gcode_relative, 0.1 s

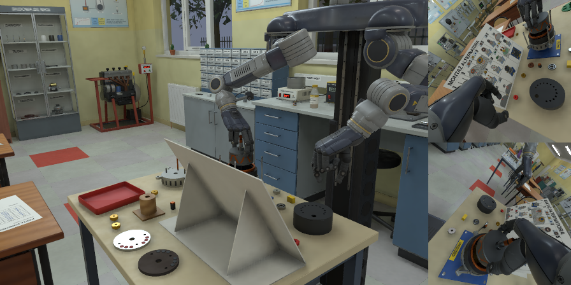R 376 -106 998, 2 1 -100, 18 98 2, 76, tips 15 3 125, 25 94 126, 6 93 126, -10 43 56, -22 41 51. L 405 271 1020, 0 0 -100, -71 71 0, 18, tips 16 -24 124, 15 -70 126, 7 -44 74, -10 -40 66, -21 -39 59. Base. Camera 1115 777 1360, -56 -78 -28, -81 59 -3

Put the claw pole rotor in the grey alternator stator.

T1 G91 G1 X-0.4 Y0.1 Z-2.3 A0.0 B0.0 C0.0 S61.1
T2 G91 G1 X0.0 Y0.0 Z0.0 A0.0 B0.0 C0.0 S18.4
